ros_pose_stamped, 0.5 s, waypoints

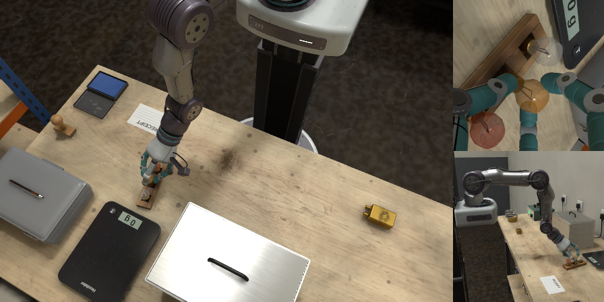R 518 -154 53, 63 -21 -75, 39 -74 55, 22, tips 0 -17 123, 16 9 123, -16 9 123. Camera 731 205 875, -40 -23 -89, -45 89 -3
pose: {position: {x: 0.5182, y: -0.1543, z: 0.0528}, orientation: {x: 0.888, y: 0.291, z: 0.285, w: 0.214}}
gripper: {position: 0.0222}
thumb: {thumb_x: 0.0000, thumb_y: -0.0173, thumb_z: 0.1231}
index: {index_x: 0.0157, index_y: 0.0090, index_z: 0.1227}
middle: {middle_x: -0.0156, middle_y: 0.0090, middle_z: 0.1233}

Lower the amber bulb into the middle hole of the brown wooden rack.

pose: {position: {x: 0.5180, y: -0.1545, z: 0.0454}, orientation: {x: 0.888, y: 0.291, z: 0.286, w: 0.213}}
gripper: {position: 0.0075}
thumb: {thumb_x: 0.0000, thumb_y: -0.0144, thumb_z: 0.1226}
index: {index_x: 0.0146, index_y: 0.0081, index_z: 0.1222}
middle: {middle_x: -0.0120, middle_y: 0.0072, middle_z: 0.1219}
